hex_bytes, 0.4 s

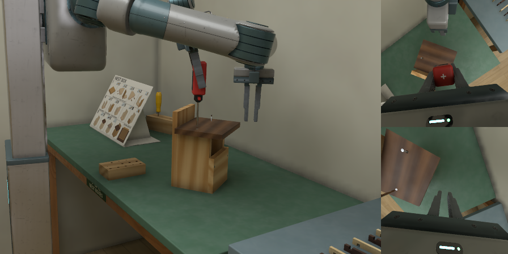R 212 337 1486, 0 100 0, 100 0 -8, 20. L 40 226 1482, 27 96 3, 10 0 -100, 42. Base. Camera 599, 1 25 97, 100 -3 0

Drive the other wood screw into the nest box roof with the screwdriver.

7FC7F27F7800800800D7E9E857F62D800800800C01800800800
